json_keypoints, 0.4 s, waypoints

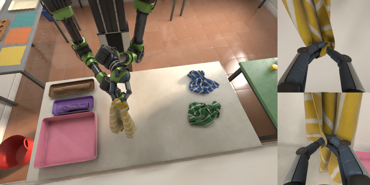R 587 9 295, 100 5 -6, 6 -99 16, 0, tips 0 -6 146, 12 5 147, -12 4 148. L 601 35 538, 96 -8 -28, 14 96 22, 0, tips 0 5 146, 12 -5 148, -12 -8 147. Base. Camera 822 88 1057, -44 5 -90, 14 99 -1
{"right": {"points": [467.5, 3.5, 302.0, 586.6, 19.1, 293.2, 587.7, -0.6, 296.4], "thumb": [0.0, -5.8, 145.8], "index": [11.5, 4.8, 146.9], "middle": [-11.5, 4.4, 147.9]}, "left": {"points": [486.2, 43.8, 571.4, 602.5, 44.2, 540.0, 599.6, 25.0, 535.5], "thumb": [0.0, 5.5, 145.5], "index": [11.5, -4.8, 147.8], "middle": [-11.5, -7.6, 146.6]}, "base": [0.0, 0.0, 0.000]}

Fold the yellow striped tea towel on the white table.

{"right": {"points": [461.6, -34.1, 321.7, 580.3, -17.4, 310.2, 582.0, -36.0, 318.8], "thumb": [0.0, 13.4, 135.6], "index": [11.5, -9.5, 139.4], "middle": [-11.5, -12.1, 139.3]}, "left": {"points": [491.8, 92.8, 572.8, 606.3, 75.8, 539.5, 601.6, 56.3, 539.3], "thumb": [0.0, -11.4, 136.9], "index": [11.5, 11.0, 140.0], "middle": [-11.5, 5.1, 141.0]}}
